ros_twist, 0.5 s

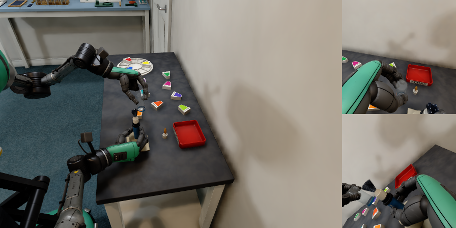R 479 163 878, 33 93 -13, 94 -34 -5, 16, tips 16 30 124, 24 60 126, 7 61 125, -10 43 55, -22 42 51. L 502 241 959, 35 -49 -80, -84 -54 -4, 19, tips 16 -29 124, 24 -63 125, 6 -62 125, -10 -43 55, -22 -42 51. Camera 485 -375 1409, 16 75 -65, 98 -17 4

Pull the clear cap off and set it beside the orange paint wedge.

right_twist: {linear: {x: 0.001, y: 0.000, z: -0.001}, angular: {x: 0.00, y: 0.00, z: 0.00}}
right_gripper: {position: 0.001}
right_thumb: {thumb_x: 0.000, thumb_y: 0.000, thumb_z: 0.000}
right_index: {index_x: 0.000, index_y: 0.000, index_z: 0.000}
right_middle: {middle_x: 0.000, middle_y: 0.002, middle_z: 0.002}
right_ring: {ring_x: 0.000, ring_y: 0.000, ring_z: 0.000}
right_little: {little_x: 0.000, little_y: 0.000, little_z: 0.000}
left_twist: {linear: {x: 0.029, y: 0.087, z: -0.167}, angular: {x: 0.06, y: 0.03, z: 0.20}}
left_gripper: {position: 0.004}
left_thumb: {thumb_x: 0.000, thumb_y: 0.000, thumb_z: 0.000}
left_index: {index_x: 0.000, index_y: 0.000, index_z: 0.000}
left_middle: {middle_x: 0.000, middle_y: 0.000, middle_z: 0.000}
left_ring: {ring_x: 0.000, ring_y: 0.000, ring_z: 0.000}
left_little: {little_x: 0.000, little_y: 0.000, little_z: 0.000}
